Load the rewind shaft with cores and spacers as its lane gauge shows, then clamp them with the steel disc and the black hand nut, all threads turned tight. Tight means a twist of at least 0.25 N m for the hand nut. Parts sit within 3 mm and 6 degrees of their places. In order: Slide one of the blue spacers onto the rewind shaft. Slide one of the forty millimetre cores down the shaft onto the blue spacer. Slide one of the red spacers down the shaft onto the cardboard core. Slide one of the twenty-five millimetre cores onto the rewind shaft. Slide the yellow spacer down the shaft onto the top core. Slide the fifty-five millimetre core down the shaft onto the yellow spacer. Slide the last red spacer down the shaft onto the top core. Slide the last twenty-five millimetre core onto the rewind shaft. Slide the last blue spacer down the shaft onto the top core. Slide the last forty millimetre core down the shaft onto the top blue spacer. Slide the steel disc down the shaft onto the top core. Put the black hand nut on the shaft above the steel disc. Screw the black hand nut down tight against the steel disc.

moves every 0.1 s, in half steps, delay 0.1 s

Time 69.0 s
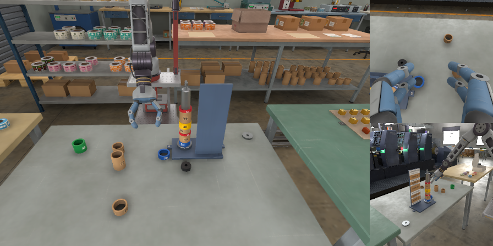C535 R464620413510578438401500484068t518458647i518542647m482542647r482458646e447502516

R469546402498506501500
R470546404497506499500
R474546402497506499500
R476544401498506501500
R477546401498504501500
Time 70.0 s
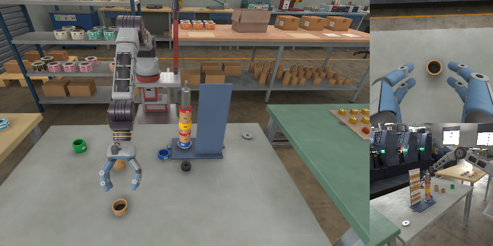C535 R450646357504577437400500494068t518458647i518542647m482542647r482458646e443547479

R493516466
hold
hold
hold
R501514493
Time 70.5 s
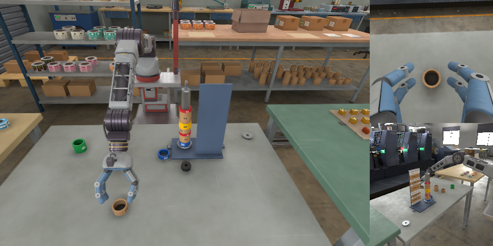C535 R449649350503577436400500495068t518458647i518542647m482542647r482458646e443558475

R501530487
R501534488
R499526494
R501522497
R500520500t500502500i500498500m500498500r500502500
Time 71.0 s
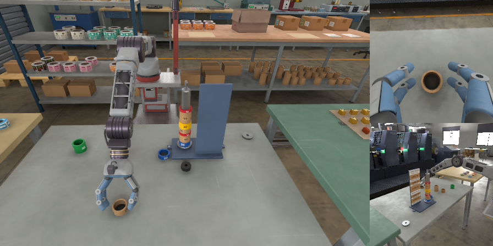C535 R449655348503577436400500495068t518458647i518542647m482542647r482458646e443565473

R500510500t500505500i500495500m500495500r500505500
R499508498t500508500i500492500m500492500r500509500
Rt500510500i500490500m500490500r500511500
R500504500t500504499i500494499m500494499r500505499
Rt500514497i500480495m500479495r500520496
